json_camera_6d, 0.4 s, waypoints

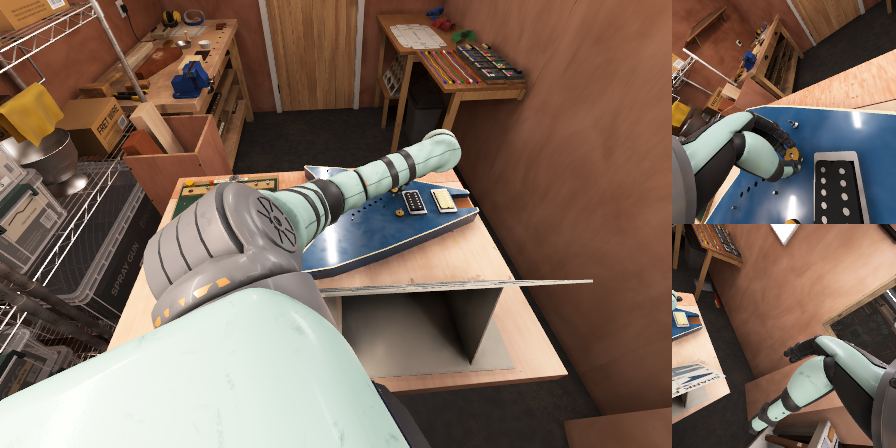R 284 -74 105, 0 66 75, 87 -38 33, 81, tips 13 -10 103, 18 89 104, 3 90 105. L 163 -98 795, 0 66 75, 71 53 -47, 14, tips 13 -25 105, 21 -52 105, 5 -51 106. Base. Head 60 49. Camera 605, 0 -66 -75
{"right": {"position": [0.284, -0.074, 0.105], "rotation": [-0.497, -0.653, 0.572, 0.868, -0.376, 0.326], "gripper": 0.081, "thumb": [0.013, -0.010, 0.103], "index": [0.018, 0.089, 0.104], "middle": [0.003, 0.090, 0.105]}, "left": {"position": [0.163, -0.098, 0.795], "rotation": [0.707, -0.534, 0.464, 0.707, 0.530, -0.468], "gripper": 0.014, "thumb": [0.013, -0.025, 0.105], "index": [0.021, -0.052, 0.105], "middle": [0.005, -0.051, 0.106]}, "base": [0.000, 0.000, 0.000], "head": [1.052, 0.850]}

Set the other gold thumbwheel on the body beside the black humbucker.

{"right": {"position": [0.284, -0.074, 0.105], "rotation": [-0.497, -0.653, 0.572, 0.868, -0.375, 0.327], "gripper": 0.081, "thumb": [0.013, -0.010, 0.103], "index": [0.018, 0.089, 0.104], "middle": [0.003, 0.090, 0.105]}, "left": {"position": [0.163, -0.092, 0.803], "rotation": [0.704, -0.531, 0.472, 0.710, 0.526, -0.468], "gripper": 0.000, "thumb": [0.013, -0.038, 0.100], "index": [0.018, -0.045, 0.102], "middle": [0.005, -0.045, 0.103]}, "base": [0.000, 0.000, 0.000], "head": [1.049, 0.849]}
